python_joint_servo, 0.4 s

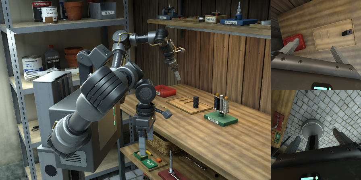R joints 138 29 -94 131 -74 44 -162, 351 -165 156, 0 0 -100, 0 -100 0, 110. L joints 16 131 -13 101 -74 16 -65, 336 702 200, 24 38 -89, 34 -89 -29, 110. Torso joints 562. Base. Camera 595 -1113 679, -27 91 -30, 96 27 -4
right.servo_j([2.410, 0.502, -1.635, 2.293, -1.292, 0.770, -2.832])
right.gripper.move(0.110)
left.servo_j([0.275, 2.290, -0.233, 1.759, -1.289, 0.282, -1.129])
left.gripper.move(0.110)
torso.move(0.562)
base.move(0.000, 0.000, 0.000)

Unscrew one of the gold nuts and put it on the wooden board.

right.servo_j([2.409, 0.499, -1.635, 2.292, -1.292, 0.769, -2.829])
left.servo_j([0.277, 2.288, -0.236, 1.756, -1.288, 0.282, -1.134])
base.move(-0.012, 0.001, -0.156)
